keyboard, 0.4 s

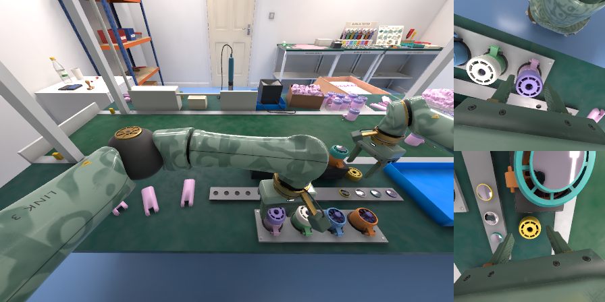R 473 404 363, -1 100 -1, -18 1 98, 66. L 131 394 190, -1 100 0, -100 -1 -9, 60. Base. Head 0 42. Camera 456, 0 67 74, 100 0 0

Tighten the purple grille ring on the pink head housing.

L> q49
